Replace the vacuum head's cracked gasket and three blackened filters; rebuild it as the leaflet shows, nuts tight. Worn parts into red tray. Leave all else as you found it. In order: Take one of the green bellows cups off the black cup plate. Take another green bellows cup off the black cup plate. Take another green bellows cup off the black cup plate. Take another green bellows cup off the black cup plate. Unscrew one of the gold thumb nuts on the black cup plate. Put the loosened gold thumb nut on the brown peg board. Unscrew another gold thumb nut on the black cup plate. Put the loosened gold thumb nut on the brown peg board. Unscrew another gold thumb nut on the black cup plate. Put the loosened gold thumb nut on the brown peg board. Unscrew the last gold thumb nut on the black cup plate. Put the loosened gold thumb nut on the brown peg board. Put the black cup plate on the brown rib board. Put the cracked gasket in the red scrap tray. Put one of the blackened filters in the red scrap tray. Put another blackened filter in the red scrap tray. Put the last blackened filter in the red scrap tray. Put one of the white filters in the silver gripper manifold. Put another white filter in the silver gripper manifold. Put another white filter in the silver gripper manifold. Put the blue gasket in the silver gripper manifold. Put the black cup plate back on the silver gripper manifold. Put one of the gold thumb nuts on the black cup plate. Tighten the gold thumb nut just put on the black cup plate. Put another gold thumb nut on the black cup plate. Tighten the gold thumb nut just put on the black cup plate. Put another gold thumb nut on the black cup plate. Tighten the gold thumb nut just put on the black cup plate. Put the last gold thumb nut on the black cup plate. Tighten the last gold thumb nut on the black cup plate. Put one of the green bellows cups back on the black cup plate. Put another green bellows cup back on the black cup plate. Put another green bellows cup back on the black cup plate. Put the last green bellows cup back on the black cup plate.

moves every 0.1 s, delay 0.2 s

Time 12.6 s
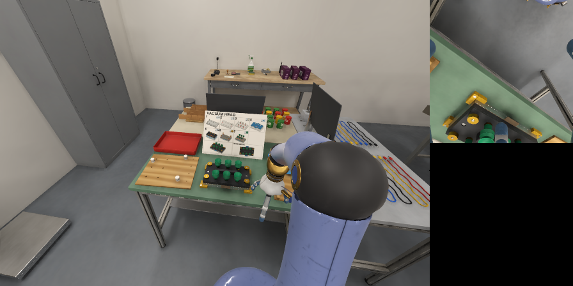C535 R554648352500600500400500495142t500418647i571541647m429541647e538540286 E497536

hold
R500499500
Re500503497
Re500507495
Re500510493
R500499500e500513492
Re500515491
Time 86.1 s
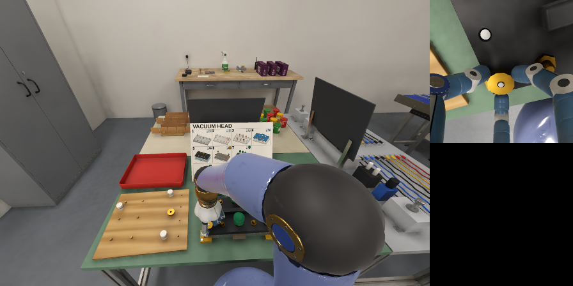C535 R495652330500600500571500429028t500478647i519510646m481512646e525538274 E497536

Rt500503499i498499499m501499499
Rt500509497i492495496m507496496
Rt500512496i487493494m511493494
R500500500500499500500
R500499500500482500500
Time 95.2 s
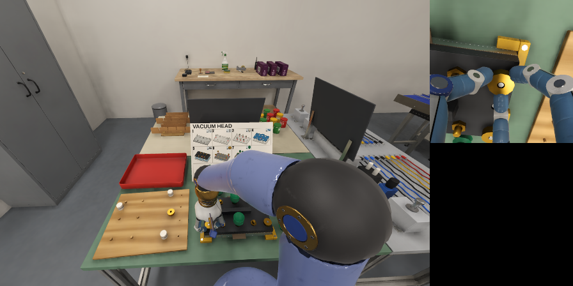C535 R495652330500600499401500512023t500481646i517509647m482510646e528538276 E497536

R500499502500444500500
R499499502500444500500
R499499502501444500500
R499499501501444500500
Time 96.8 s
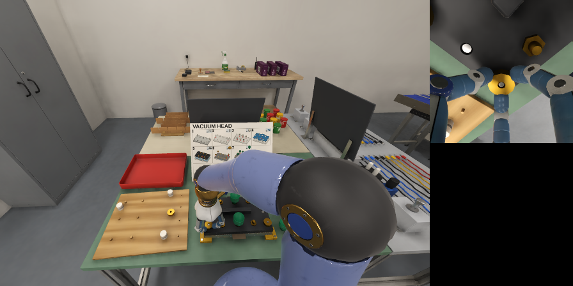C535 R495651330500600500526500403025t500480646i518510647m482511647e529538276 E497536

R500500500500534500500t500498500i501501500m498501500
R500500500500549500500t500496500i502502500m496502500
R500500500500557500500t500497500i502502499m497501500
R500500500500559501500t500497500i502502499m498501500
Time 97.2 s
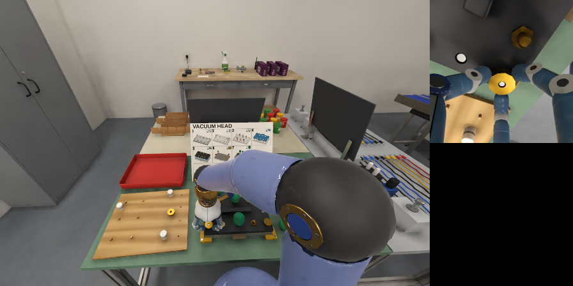C535 R495651330500600500479500402030t500478646i520511647m479512647e529538276 E497536

R500499500500559501500
R500499500500558500500i501501500
R500500500500558500500t500499500
R500500500500558500500
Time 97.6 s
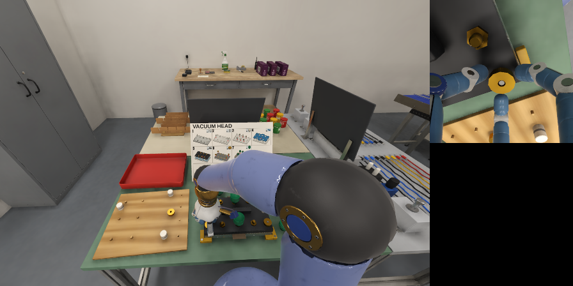C535 R495651330500600500411500455035t500475646i522513646m477513647e529538276 E497536

R500500500500559500500
R500500500500558501500
R500500500500558501500
R501500500500559501500
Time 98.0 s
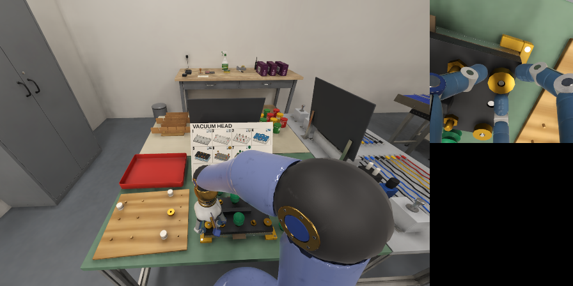C535 R495651330500600500408500539036t500474646i522513646m477513647e529538275 E497536

R500500500500558500500
R500499500499558500500
R500500501500558501500
R500500500500558501500
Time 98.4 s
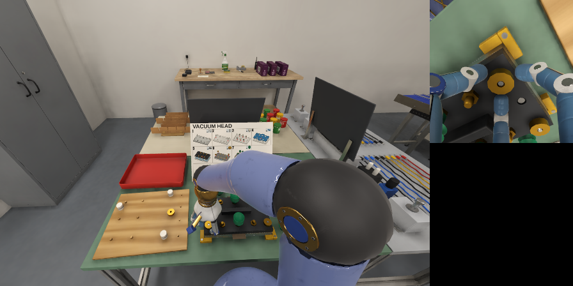C535 R495651330500600499473501596036t500474646i522513646m477513647e528538276 E497536

R500499500500558501500
R500499500500559500500
R500500500500559500500
R500500500500558500500
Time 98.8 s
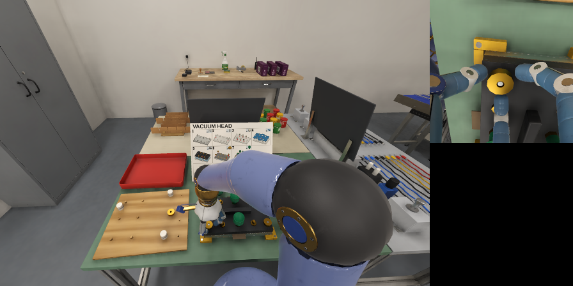C535 R495651330500600500557500582036t500474646i522513646m477513647e528538275 E497536

R500500500500558500500
R500500500500555501500
R500500500500534501500
R501500500500512500500
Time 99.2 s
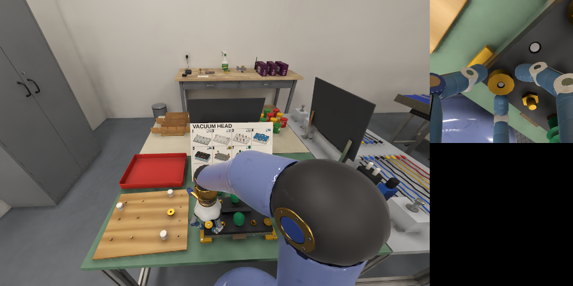C535 R495651330500600500599500511036t500474646i522513646m477513647e528538275 E497536

hold
hold
Rt500502500i498499500m503499500
Rt500504500i496498500m505498500
Rt500504500
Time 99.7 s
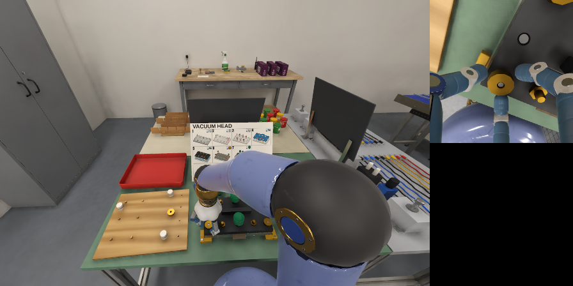C535 R495651330500600500600500500035t500474646i522513647m478513647e528538275 E497536

Rt500504500i496498500m505497500
Rt500504500i496497500m500499499
Rt500504500i496497500m500500499
Rt500499500i498499500
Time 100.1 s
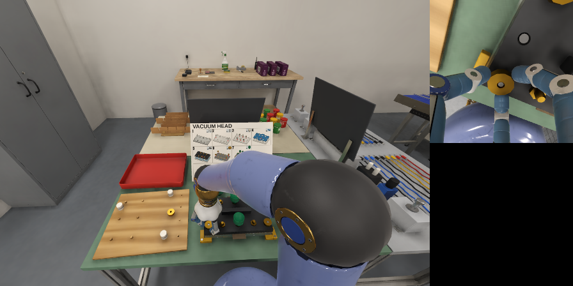C535 R495651330500600500600500501026t500479647i518510647m480512647e528538275 E497536

Rt500504498i494497497m509495497
Rt500508496i490494494m514492494
Ri491494495m512492495
R499499500500496500500t500509496i490494494m512492494
R499499500500477500500m512492495
R500499500500456500500i489493494m513492494
R500499500501447500500t500510496i488491493m515491493
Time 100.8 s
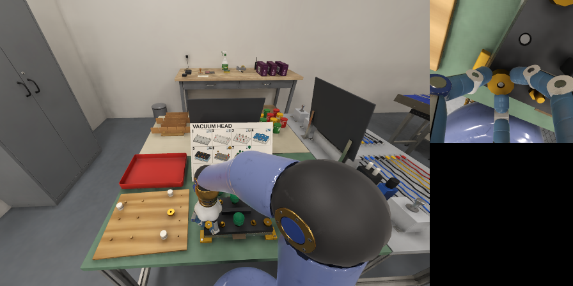C535 R495652330500600500599500515024t500480646i516510646m482511646e528538275 E497536

R500499500501445500500t500512495i486491492m516491492
R500499500500445500500i486490492m517491491
R500499500500445499500
R500499500500445499500
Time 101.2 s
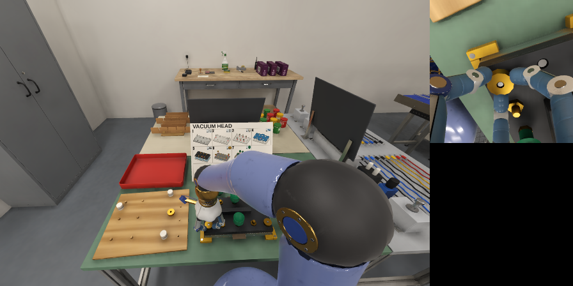C535 R495652330500600500557500582023t500480646i515510646m482510646e528538275 E497536

R500499500500445500500
R500499500500444500500
R501499500500444500500
R501499500500445500500
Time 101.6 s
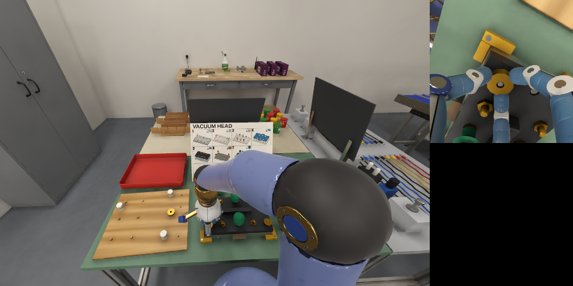C535 R495651330500600500477500597023t500480646i516509646m483510646e528538275 E497536

R500499500500445500500
R500499501500445499500
R501499501500445499500
R501499501500444500500t500513494m515490492
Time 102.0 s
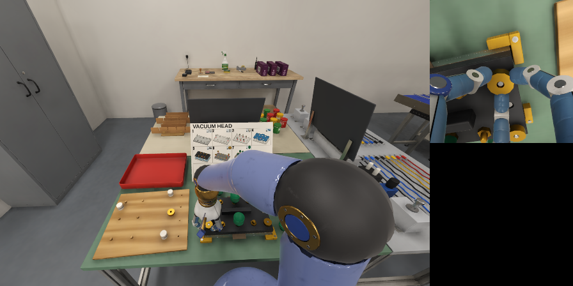C535 R495651330500600500413500549023t500480646i516509646m483510646e529538276 E497536

R500499501500445500500
R500499501501444500500
R500499501501445500500
R501499501500445500500
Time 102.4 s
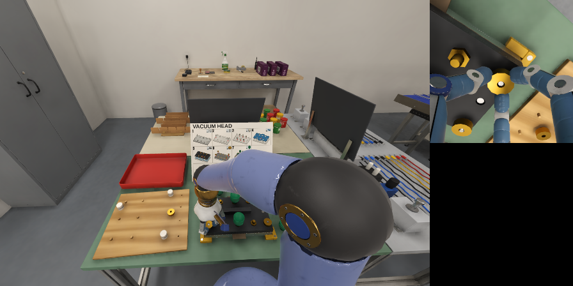C535 R495651330500600500405500468023t500480646i516509646m483510646e529538276 E497536

R500499501500445500500
R500499501500445500500
R500499501501445500500
R500499501501445500500
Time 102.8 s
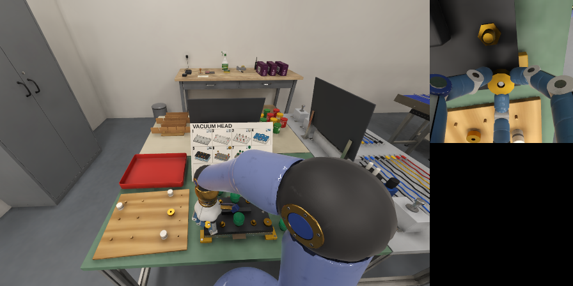C535 R495651330500600500460500408023t500480646i516510646m483510646e529538276 E497536

R500499501501448500500i486489491
R499499501500467500500
R499499501
hold
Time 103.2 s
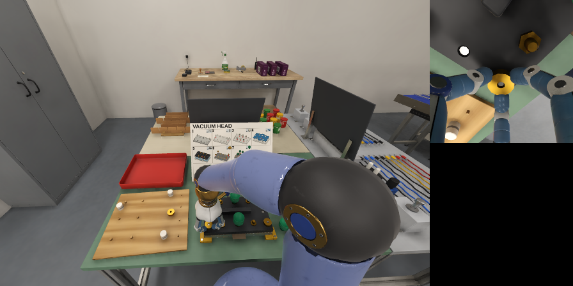C535 R495651330500600500528500404023t500480646i516510646m483511646e530538276 E497536

hold
R500500500500500500500
hold
hold
hold
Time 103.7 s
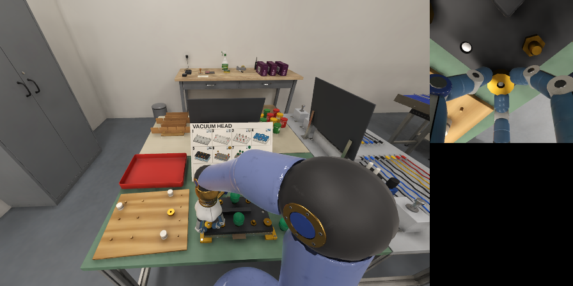C535 R495651330500600500529500404023t500480646i516510646m483510646e530538276 E497536

R499499501500502500500t500508497i492493496m509494496
R499499501501504500500t500501499i498499499m502499499
R499499501501508500500t500499500i500501500m499500500
R500499501500516500500t500498500i501500500m499500500
R500499501500533500500t500498500i501501500m498500500
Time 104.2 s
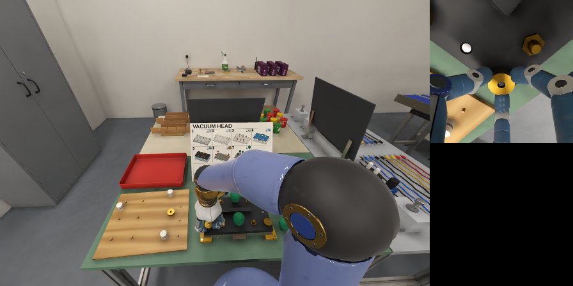C535 R495651330500600501523501403026t500479646i518511646m482512647e530538276 E497536

R500500500500550500500t500497500i501501499m498500499
R500500499500557500500i501502499m498501500
R500500500500557500500m498501500
R500500500500558501500
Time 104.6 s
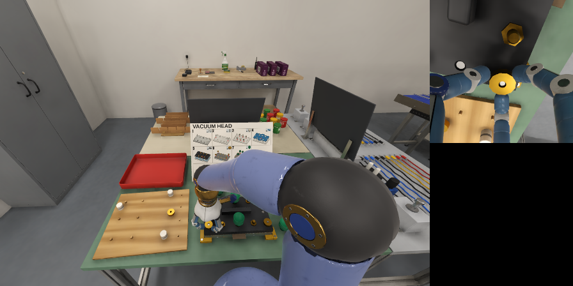C535 R495651330500600500459500409030t500477646i520512646m480512646e530538276 E497536

R500500500500559501500t500499500i502501500
R500499500500557500500i502500501m499500500
R500500500499558500500
R500500500500558501500t500499501
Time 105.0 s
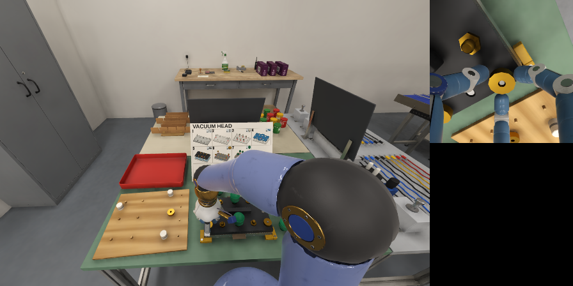C535 R495651330501600500404501473033t500476646i521513646m478513647e529538276 E497536

R500500500500558501500i501500500
R500499500500558501500
R500500500500558500500
R500500500500558500500
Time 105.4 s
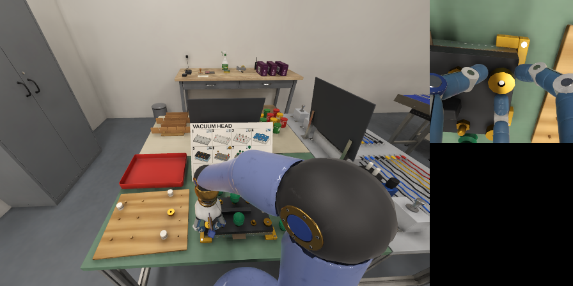C535 R495651330500600500417500556035t500475647i522513647m478513647e529538275 E497536

R500500500500559501500
R500500500500559501500
R500500500500558500500
R500499500500557500500
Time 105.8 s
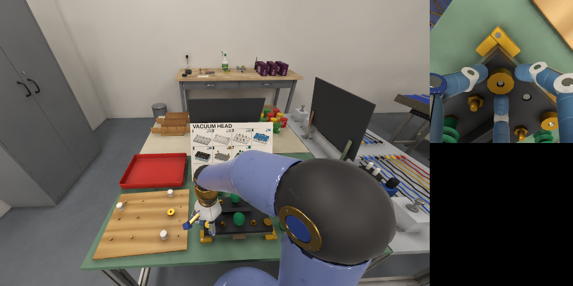C535 R495651330500600500491500600035t500475647i522513646m478513647e529538275 E497536

R500499500500558501500
R500500500500558501500
R500500500500558500500
R500500500500558500500
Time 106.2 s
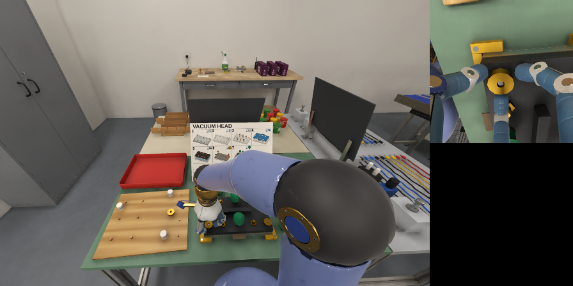C535 R495651330500600500571500571035t500475647i522513646m478513647e528538275 E497536

R500500500500554501500
R500500500500534501500
hold
hold
